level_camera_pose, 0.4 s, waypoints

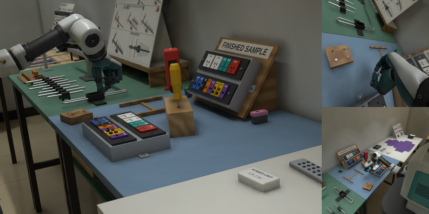R -209 357 1624, -1 100 0, 33 1 95, 0, tips 17 35 106, 19 56 108, 6 44 71, -10 41 63, -22 39 57. Base. Camera 455, -3 25 97, 99 10 0
R448589656499600500533501595000t500500500i500500500m500500500r500500500l500500500 B500500500

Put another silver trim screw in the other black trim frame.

R459597637500600500575500566000t500501500
